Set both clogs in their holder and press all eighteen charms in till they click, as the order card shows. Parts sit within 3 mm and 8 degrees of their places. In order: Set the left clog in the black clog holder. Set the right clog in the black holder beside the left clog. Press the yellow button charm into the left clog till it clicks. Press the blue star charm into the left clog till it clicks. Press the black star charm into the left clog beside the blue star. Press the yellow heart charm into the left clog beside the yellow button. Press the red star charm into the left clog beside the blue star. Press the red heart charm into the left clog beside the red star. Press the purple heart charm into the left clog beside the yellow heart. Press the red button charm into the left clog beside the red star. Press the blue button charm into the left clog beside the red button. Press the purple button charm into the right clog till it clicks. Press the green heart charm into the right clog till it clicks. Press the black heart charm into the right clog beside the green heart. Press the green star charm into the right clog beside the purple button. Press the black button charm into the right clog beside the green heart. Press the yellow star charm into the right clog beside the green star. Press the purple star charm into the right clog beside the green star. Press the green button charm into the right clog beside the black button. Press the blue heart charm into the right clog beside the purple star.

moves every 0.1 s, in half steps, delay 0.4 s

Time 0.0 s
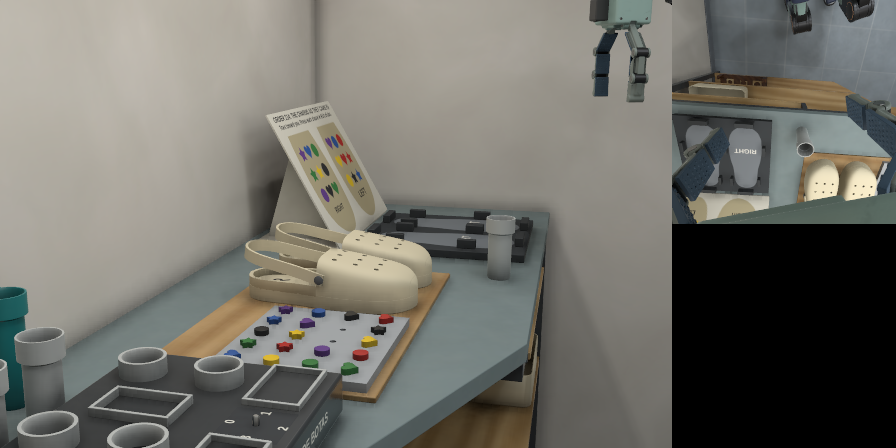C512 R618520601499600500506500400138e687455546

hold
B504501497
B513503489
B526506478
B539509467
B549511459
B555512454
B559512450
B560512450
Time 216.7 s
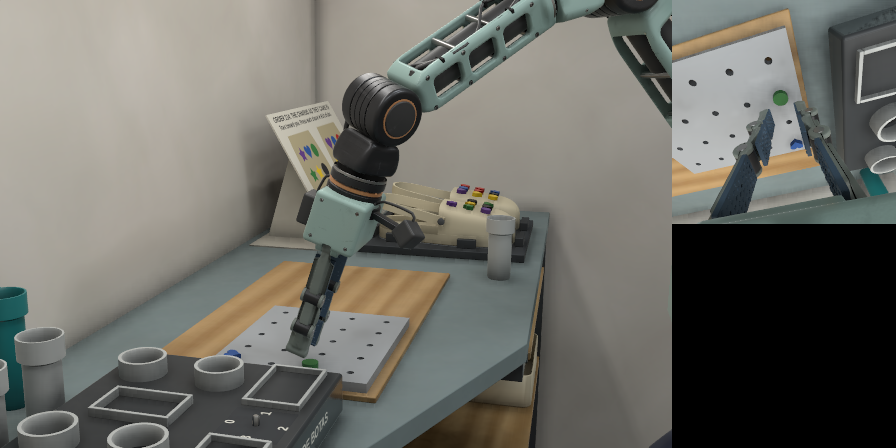C512 R490581482469595509471499404029e584477510

R504526501
R502522499
R500508500
R500502500
R500500500500500500480
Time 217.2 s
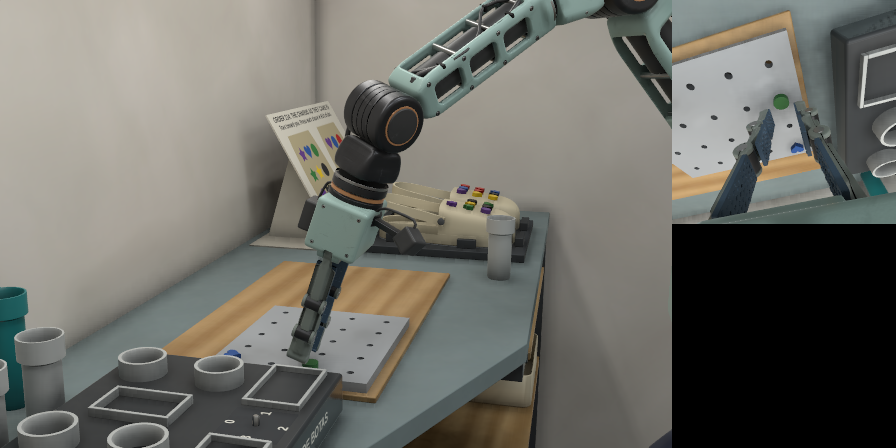C512 R491583482469595508471499404029e584478510

R500500500
hold
hold
R500496500
R500482500
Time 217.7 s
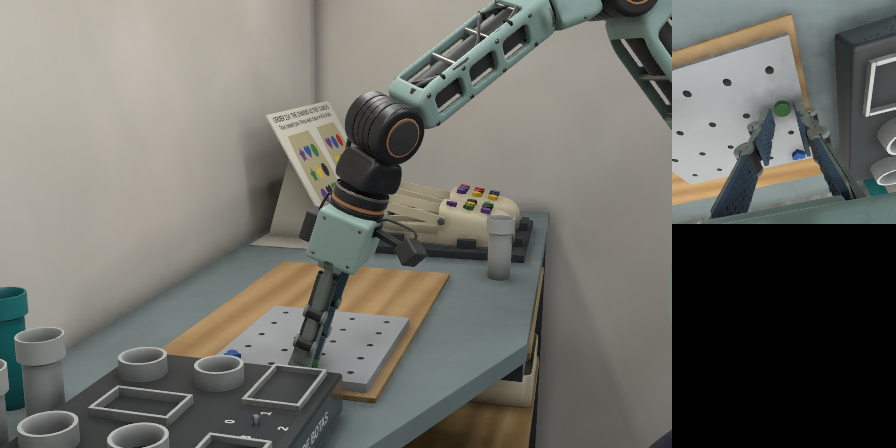C512 R491585482469595509471499404024e583478509

R501464504
R509448520
R516440539
R528442564
R535454583
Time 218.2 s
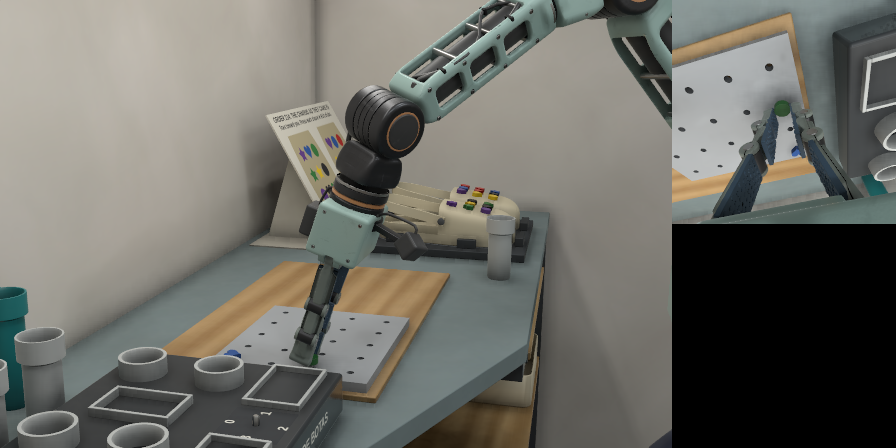C512 R491582482469595508471499404019e584478510

R539464594
R541470596502500499500
R540474598503500501500
R540478598
R540482598501500502500
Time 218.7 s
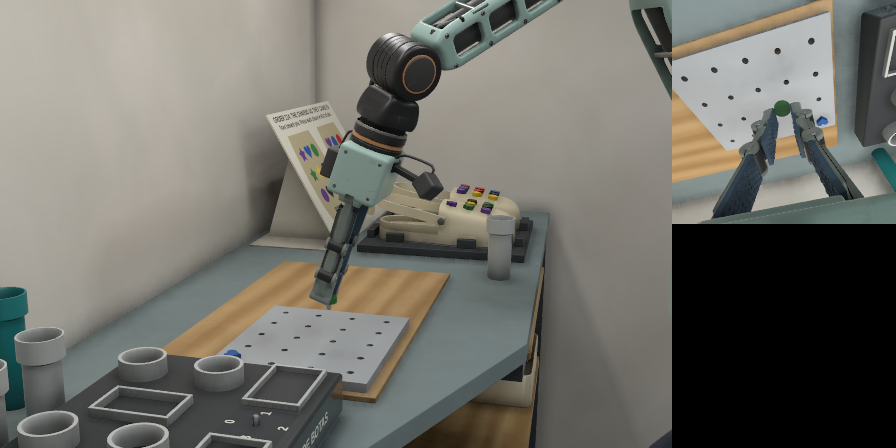C512 R498568498468594508471498404019e594468519

R543482599
R543482599503500501500
R540486598503500501500
R540488598503500501500
R541488600501500504500
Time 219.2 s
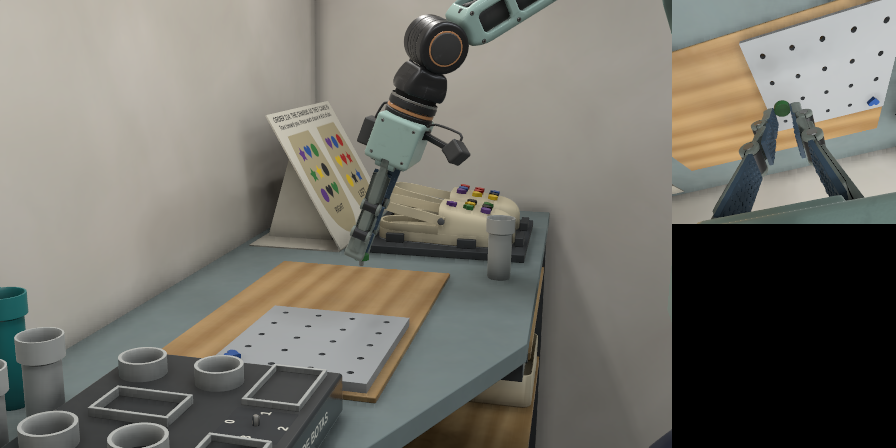C512 R509562525466594509471498404019e610459529

R541488602
R543490599503500501500
R540492598503500503500
R540492598
R541494600501500504500
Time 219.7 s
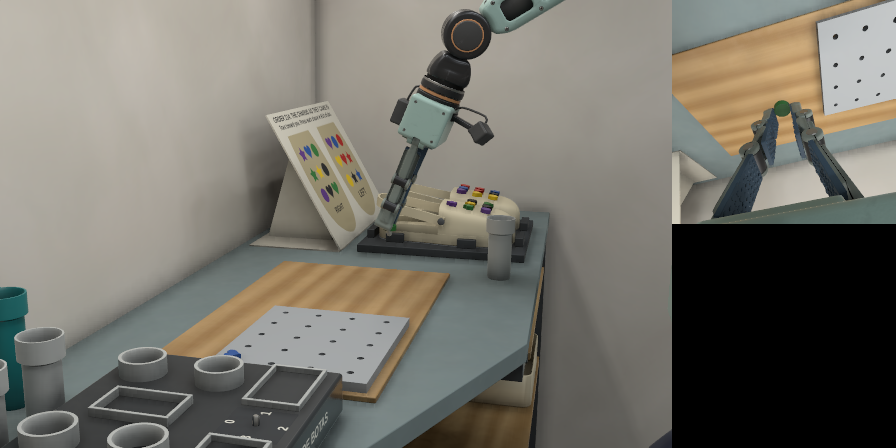C512 R520558553463592509472499404019e624456534

R541494600
R541494600503500503500
R541496600503500503500
R541498600501502504500
R539498601
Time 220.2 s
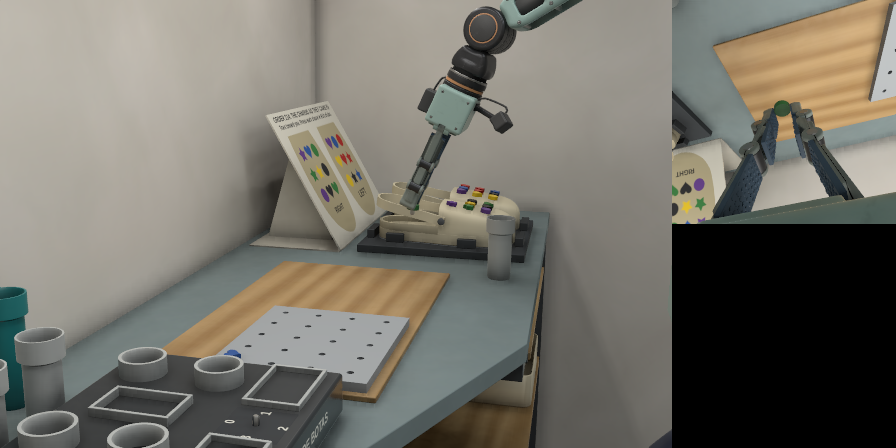C512 R531555580460591510472499404019e630455537

R539500601501500502500
R539500601503500503500
R541500600503500503500
R540502598
R540504603501500502500
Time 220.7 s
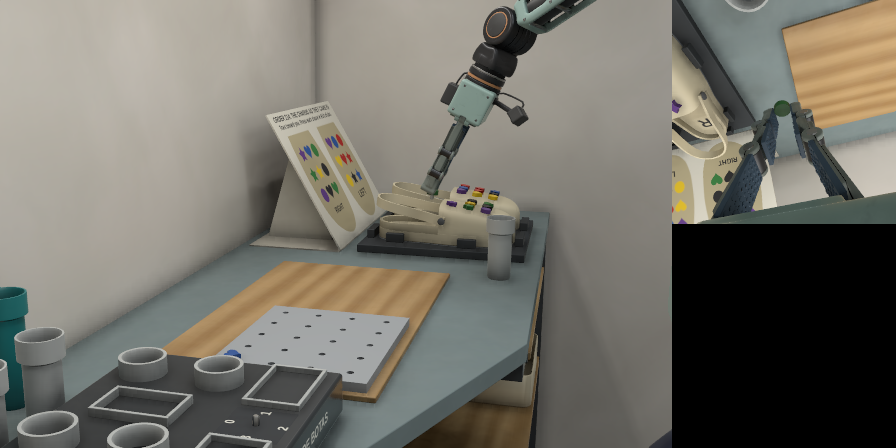C512 R542554608457590511472499404019e628455541

R539508601
R538510599
R532514588
R524522572503502501500
R515528552
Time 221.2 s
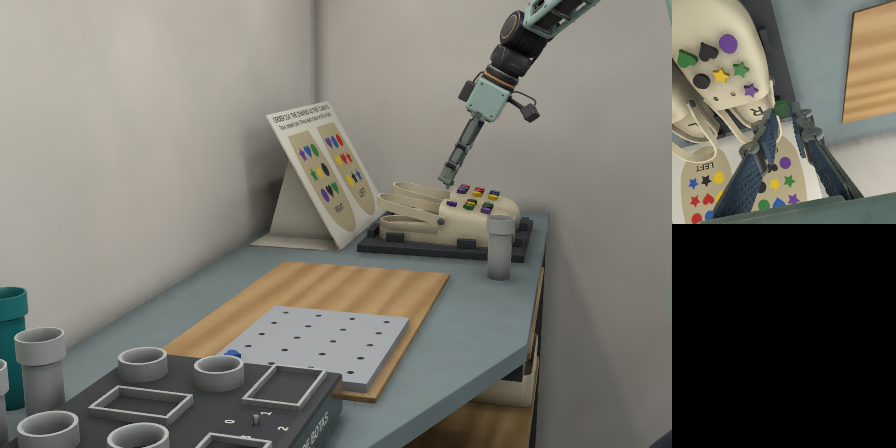C512 R553555636456589512473499404019e621459553

R505528526
R498524507
hold
R500502500
hold
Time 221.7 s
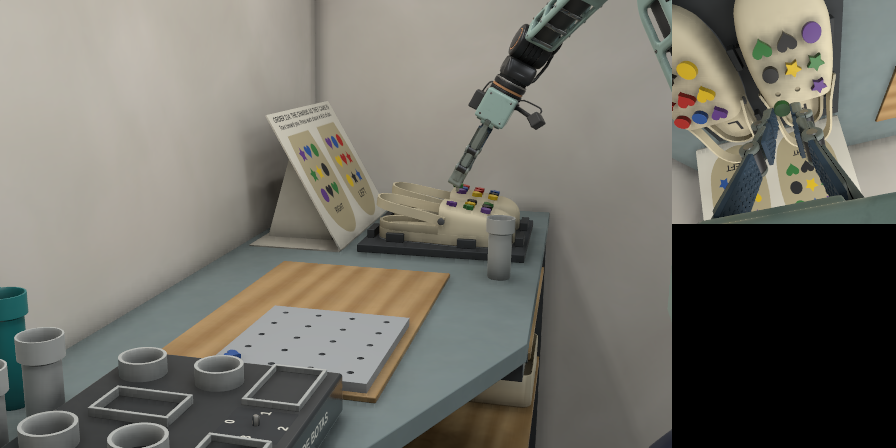C512 R560561656455588513472499404019e616466569

hold
R500504500
R499508498
R497512499
R498510501
R498512501
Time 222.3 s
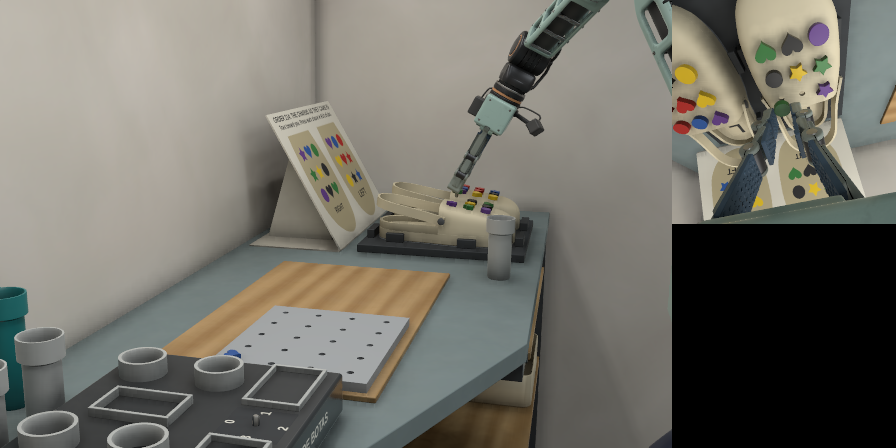C512 R560563657455588513472500404019e615466570

R498514501
hold
hold
R500502500
hold
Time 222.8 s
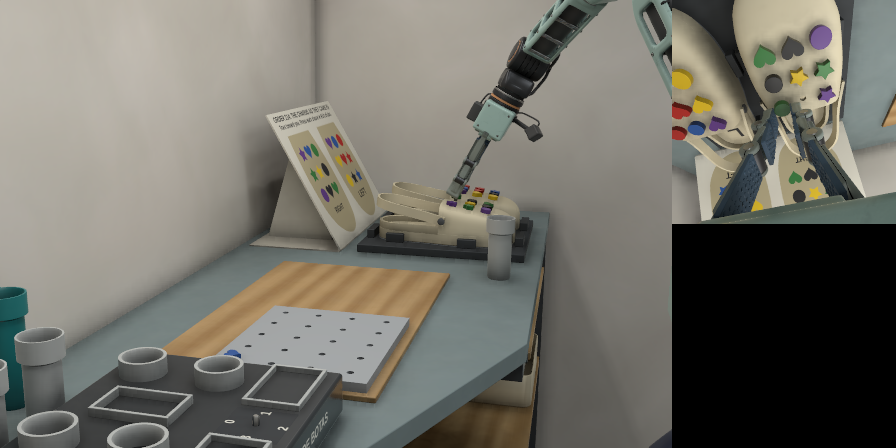C512 R559566656455588513472500404019e615467571

hold
hold
R498516501
R496530501
R496530501
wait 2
R498514501
R500502500
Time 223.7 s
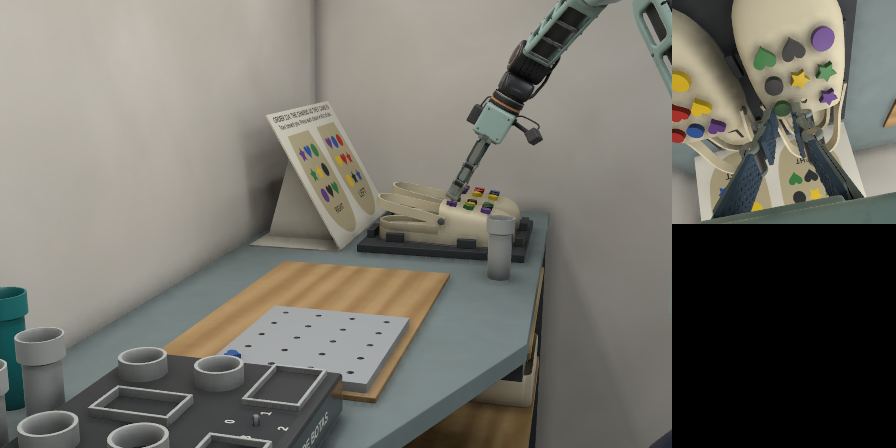C512 R559567657454588514472500404019e615468572

R500498500
R500498500500500500510
R500498500500500500505
hold
hold
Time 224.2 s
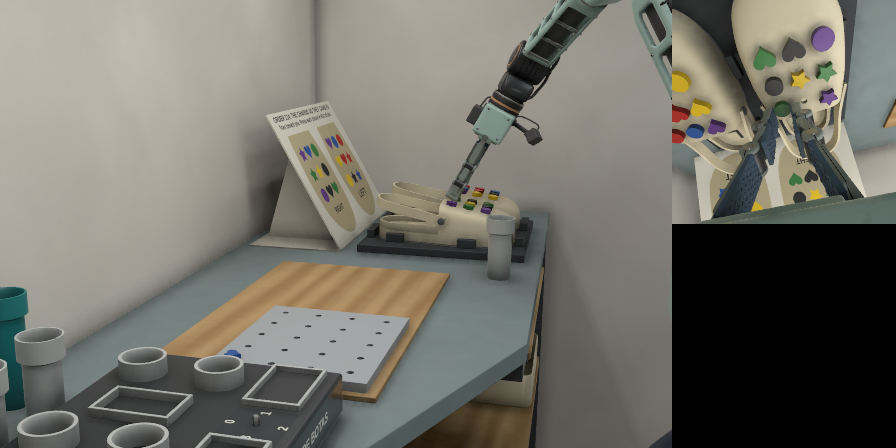C512 R559567657455588513472500404019e615467572

R500496500
R501482497
R501468491500500500506
R488466466
R471470438
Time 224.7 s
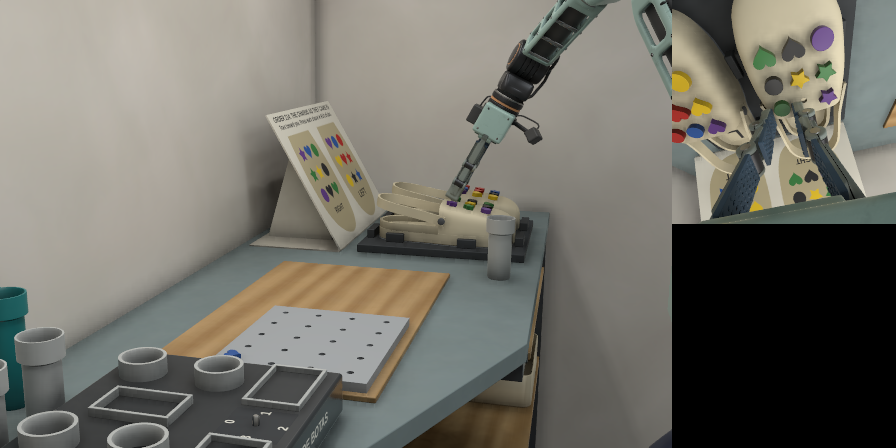C512 R559567657455588513472500404024e615467571

R457478416
R452484409499500498500
R446488405
R445492403499500498500
R446494405499500496500
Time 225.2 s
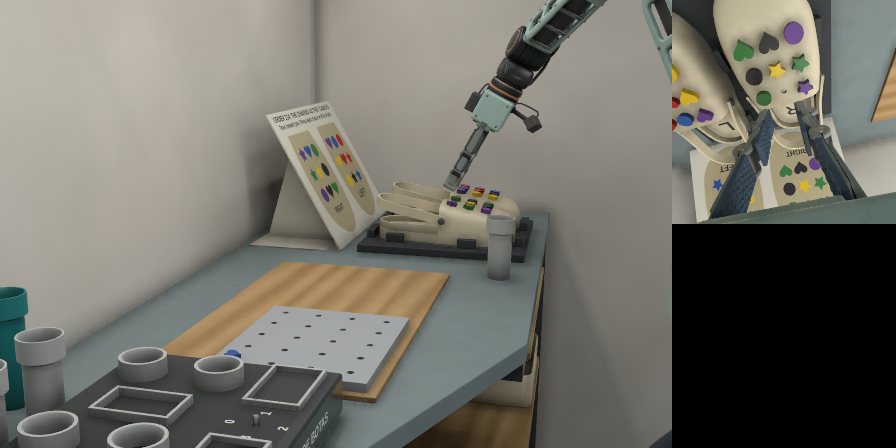C512 R556560649455588513472500404030e617463564

R446496405
R446498405497500499500
R446498405497500497500
R447498407
R447500407499500496500
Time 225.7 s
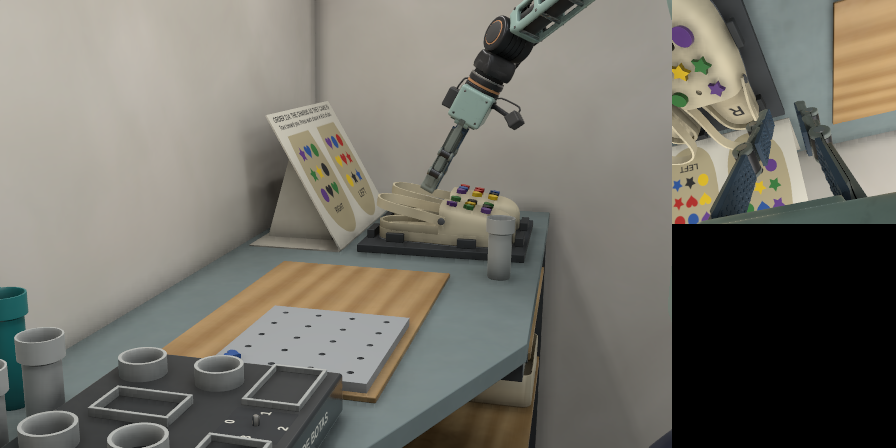C512 R542557623457589513471501404030e621458550

R446502405
R444502405499500496500
R447504407
R444504405497498497500
R445504407497500497500
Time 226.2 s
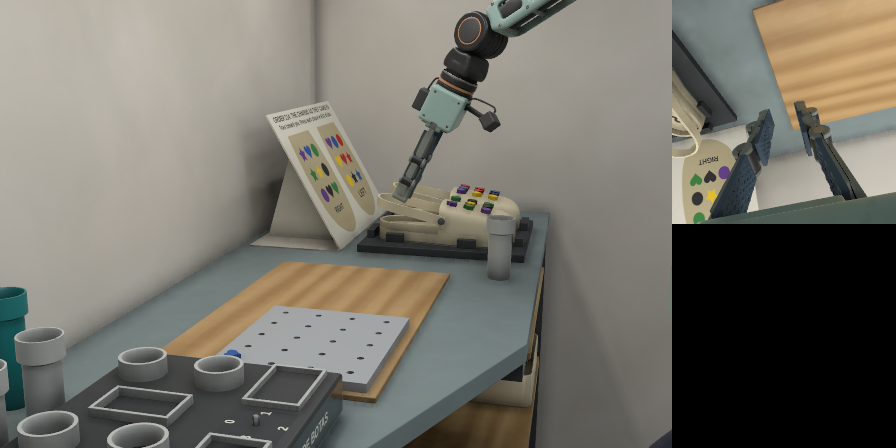C512 R527556597459590512471500404030e621457542

R446506405499500496500e463510475
R446506405499500496500
R445508407
R446510409499500498500
R447510407499498496500
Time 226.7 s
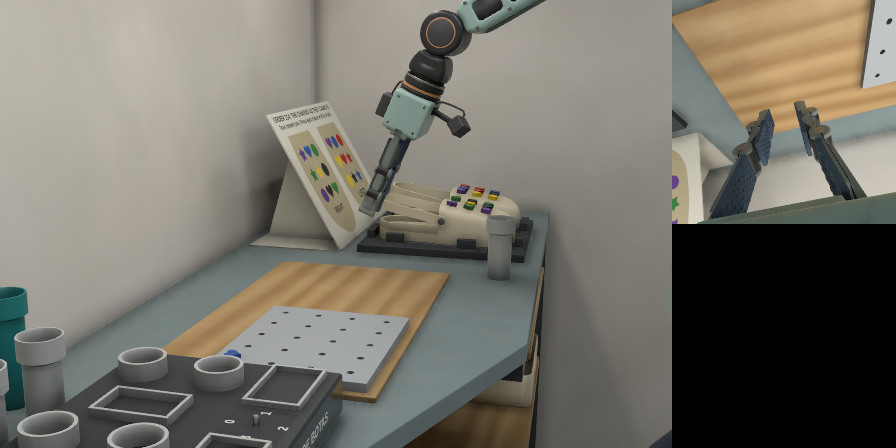C512 R512557571462592511471500404030e615458537

R447510407
R445512407497500499500
R445514407497500499500
R445516407499500498500
R446518405499500498500
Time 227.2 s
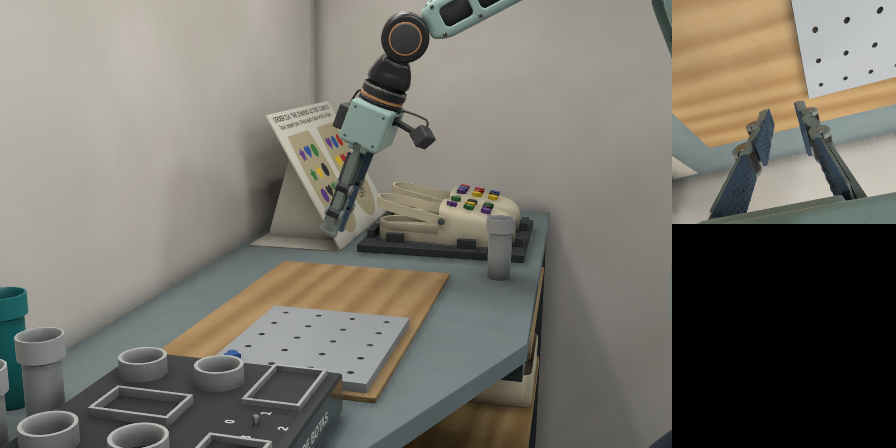C512 R498560544466593510471500404030e603462530

R447520407
R446522411498500501500
R446528409
R450536414
R455540423500500500500
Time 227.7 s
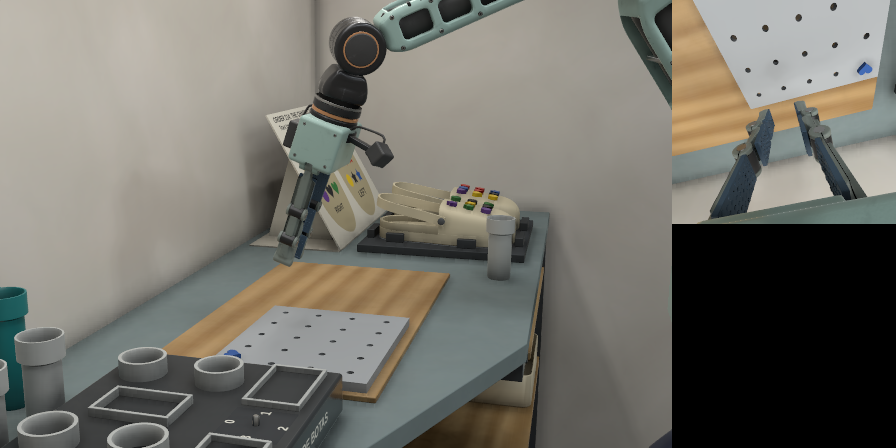C512 R483564518469595509471500404030e588472520

R464544443
R476546462
R489536481
R497526492
R501512502
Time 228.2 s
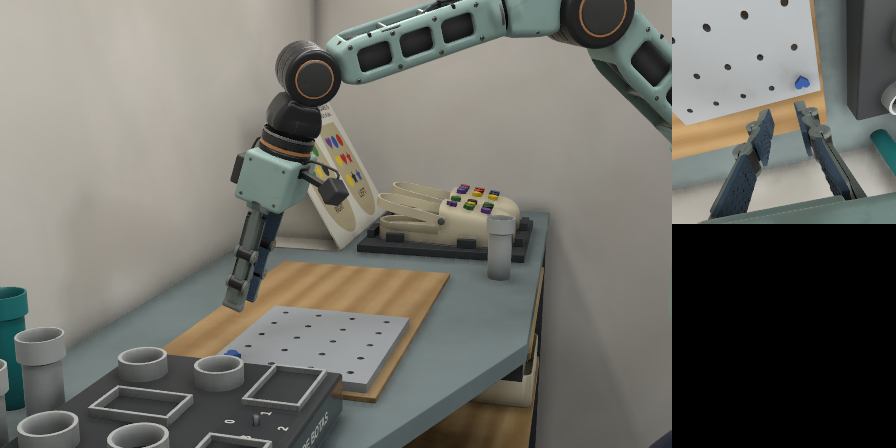C512 R470571496470595509471500404030e574488508

hold
hold
hold
R500516500
R497528499
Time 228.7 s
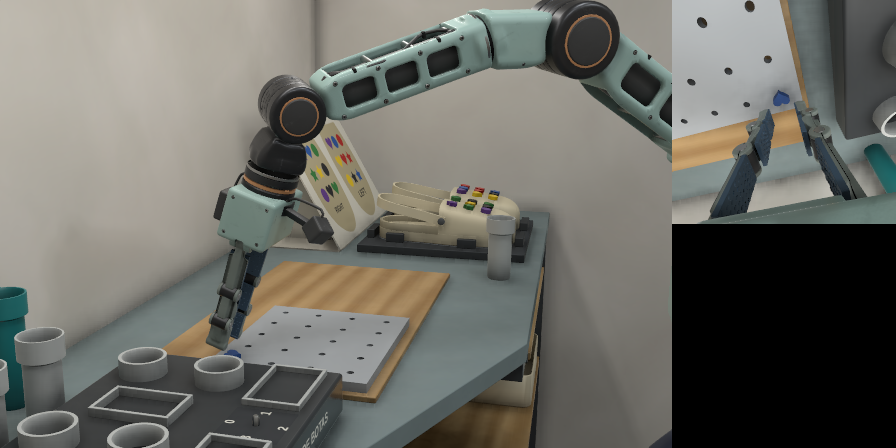C512 R466581489470595509471500404030e570495505

R499524498
R500508500
hold
hold
R500500500500500500479
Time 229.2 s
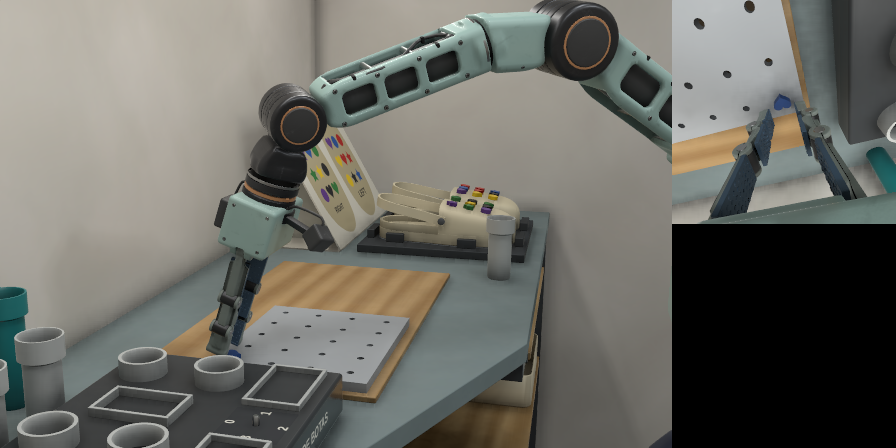C512 R466584489470595509471500404030e569496505

hold
hold
hold
R500496500
R500482500
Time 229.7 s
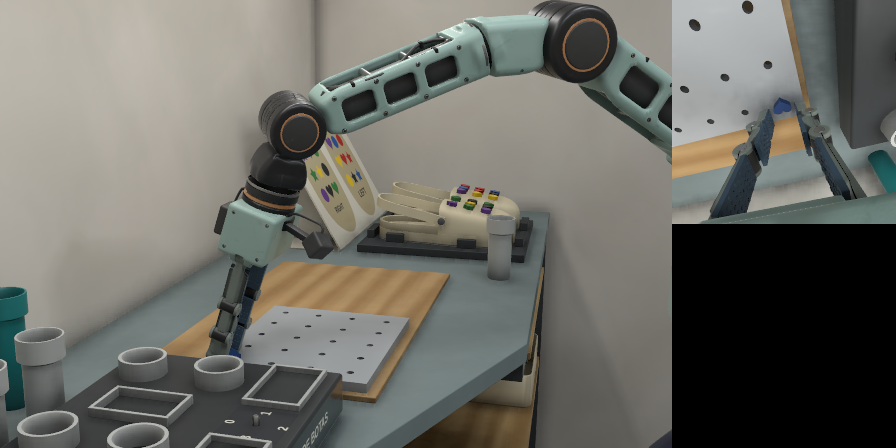C512 R466585489470595509471500404030e569496505

R501466502
R511448517
R522440537
R535442560
R545452577500500500500
